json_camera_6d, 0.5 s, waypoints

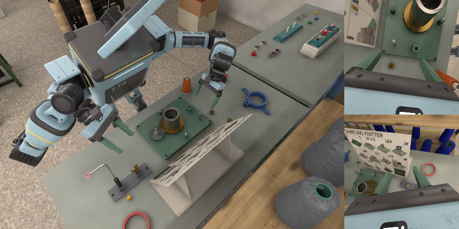R -155 87 673, 68 64 37, -39 74 -55, 60. L 161 -75 1045, -31 78 55, -62 -60 50, 105. Base. Camera 1750, -4 -62 -78
{"right": {"position": [-0.155, 0.087, 0.673], "rotation": [0.625, -0.232, -0.745, -0.388, 0.736, -0.555], "gripper": 0.060}, "left": {"position": [0.161, -0.075, 1.045], "rotation": [-0.723, 0.187, -0.665, -0.619, -0.603, 0.504], "gripper": 0.105}, "base": [0.000, 0.000, 0.000]}

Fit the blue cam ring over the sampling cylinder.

{"right": {"position": [-0.155, 0.087, 0.672], "rotation": [0.625, -0.232, -0.745, -0.388, 0.736, -0.555], "gripper": 0.060}, "left": {"position": [0.350, -0.099, 1.084], "rotation": [-0.910, 0.169, -0.379, -0.375, -0.725, 0.578], "gripper": 0.105}, "base": [0.000, 0.000, 0.000]}
